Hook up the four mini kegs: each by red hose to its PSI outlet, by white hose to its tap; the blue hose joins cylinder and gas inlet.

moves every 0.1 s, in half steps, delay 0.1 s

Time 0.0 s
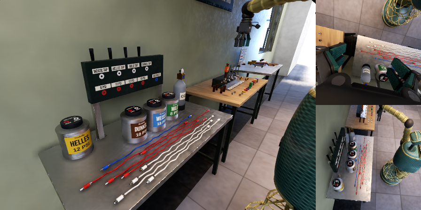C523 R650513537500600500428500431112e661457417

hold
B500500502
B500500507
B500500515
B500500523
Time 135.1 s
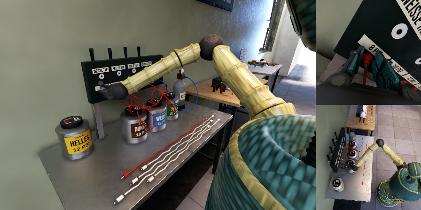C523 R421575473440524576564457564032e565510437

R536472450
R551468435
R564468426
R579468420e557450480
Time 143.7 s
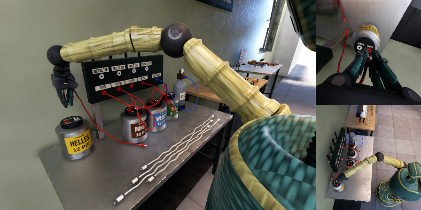C523 R389576425479596520432500427014e520503395

R465568528e467558514
R471538525
R480516518
R490502510
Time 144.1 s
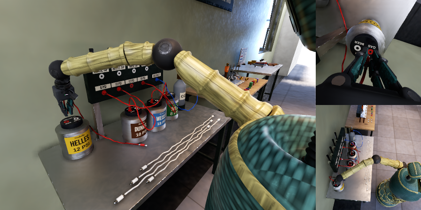C523 R382588431478596520432500427014e513515398

hold
R500500500501500502500
hold
hold
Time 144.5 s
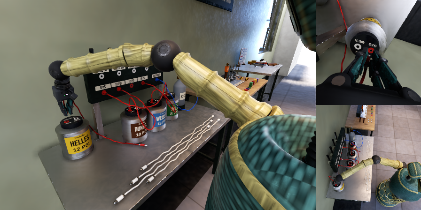C523 R382588432478595521432500427014e512516398

hold
hold
R495510496
R492522493
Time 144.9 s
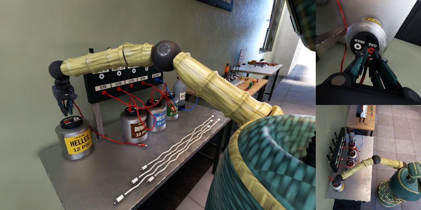C523 R382588432478595521432500427014e512516398

R491530491
R491526491
R494520494
R499516498
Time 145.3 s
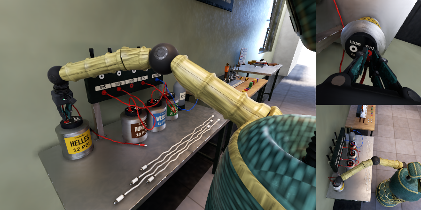C523 R380594430478595521432500427014e510519398

R502512499
R502510499
R500510500
R500512500
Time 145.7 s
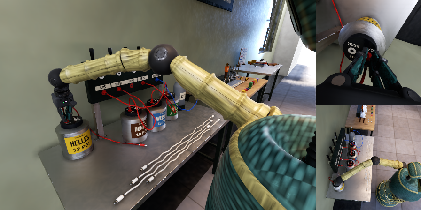C523 R380597430478595521432500427014e509519398

R499510498
hold
hold
R500516500499500498500
R500528500498500496500
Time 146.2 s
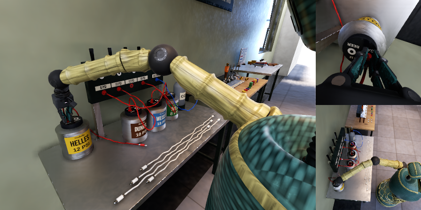C523 R380598430477595521432500427014e509520398

R499538498497500495500
R499540498496500493500
R499546498493498492500
R499544498e488536516
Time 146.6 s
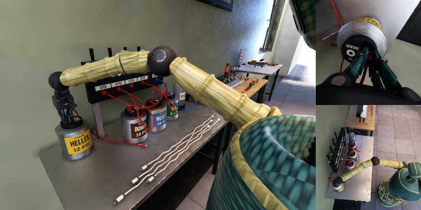C523 R380600430478595522431501427014e508521397

R499542498492500490500e486540512
R499542498491500489500e483540507
Re484536504
hold
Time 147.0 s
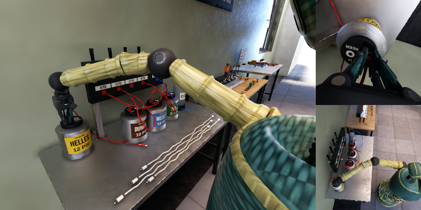C523 R380601430479596520432501427014e508524399

hold
hold
R499526498497500495500
R499512498498500496500
R500502500499500498500
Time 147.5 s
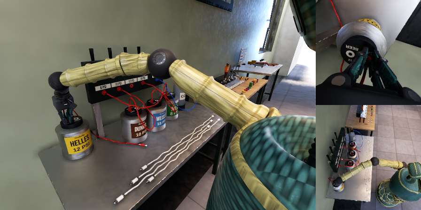C523 R380601430480596520432501427014e508524399

R500496500500500500500
hold
R500496500500500500518
hold
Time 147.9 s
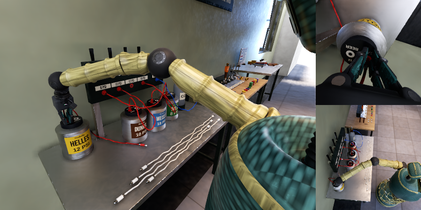C523 R380601430480596520432501427014e508523398

hold
hold
R501498497
R504490495
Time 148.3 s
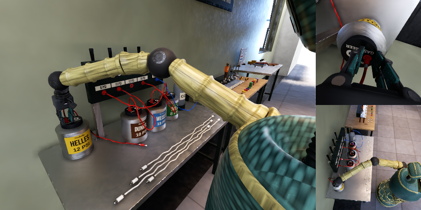C523 R380600430480596520432501427032e508523398

R510480490
R522466481
R534456470500498500500
R550454454499494498500
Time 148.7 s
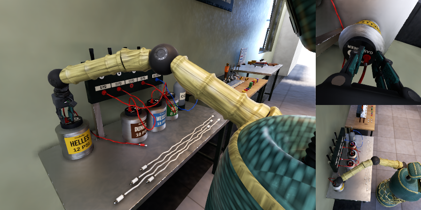C523 R382596428480596520432501427032e511518398

R566460441498492496500e559422499
R579470429498490496500e569418501
R590482418498488496500e574418498
R596488413495486496500e575424495
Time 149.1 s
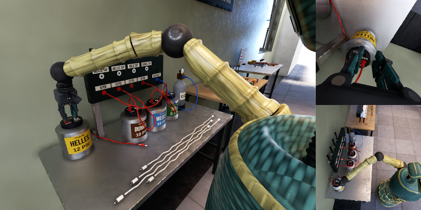C523 R395588416479596519436501423032e523501397

R598488412495486496500e573430492
R596488413497486495500e570438491
R596488413497486495500e567444488
R598490412497488495500e567448486
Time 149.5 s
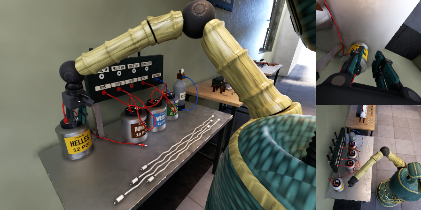C523 R415585397479597515444501417032e539485394

R598490412497488495500e566452482
R595492420497488495500e562456484
R592500431497490495518e559464490
R589516462499490494500e553478505
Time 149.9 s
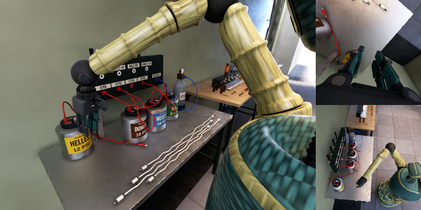C523 R436583378480597513452502412032e553473389

R586536494499490494500e547490522
R579554532497492495500
R576570559497492495500
R574576571497492495500e533522560
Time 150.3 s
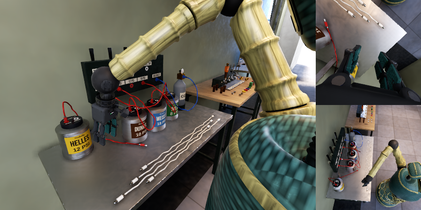C523 R454590376482598511458503409050e564470392

R573576574499492494500e532526562
R573576574499492494500e530526559
R572576572500492496500e529528557
R574576571500492496500
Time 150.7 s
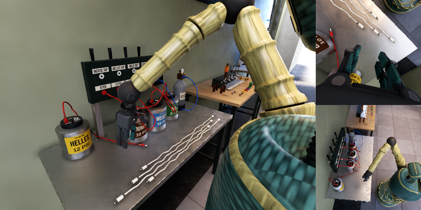C523 R470606391485599508464502407050e571475405

R575578573499492494500
R573576574497492495500
R573576574497492495500e535542559
R575576573499492494500e536546560
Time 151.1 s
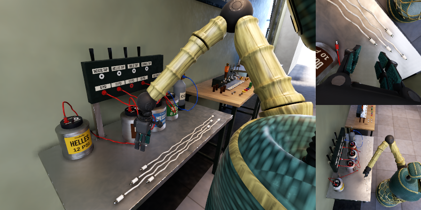C523 R486623407488599506470502405050e579482417

R572574572499492494500
R558568571497492495500
R540562569498492496500
R512548567500496496500e507548542
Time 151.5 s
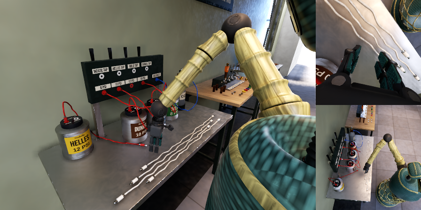C523 R501639423491600503476500403050e587493430

R482534563501498497500
R453520560
R441512558
R440510553e470538521
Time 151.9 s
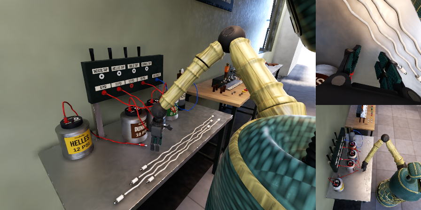C523 R499647437493600502478500402050e586503438

R447508545
R461506533
R474502519
R489500509
